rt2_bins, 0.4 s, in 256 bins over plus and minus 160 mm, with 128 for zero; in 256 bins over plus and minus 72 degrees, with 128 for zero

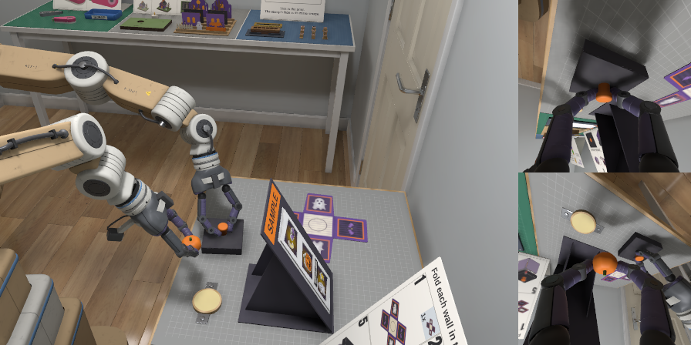R 533 -82 129, 51 14 -85, -26 97 0, 32, tips 0 -24 146, 0 24 146. L 597 43 41, 20 -46 -87, 92 40 0, 12, tips 0 14 145, 0 -14 146. Base. Camera 611 -670 727, 8 80 -59, 100 -8 1

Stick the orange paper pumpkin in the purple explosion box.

0 128 128 128 128 128 128 221 128 128 128 128 128 128 128 128 128 128 128 128 216 128 139 131 128 110 134 128 128 128
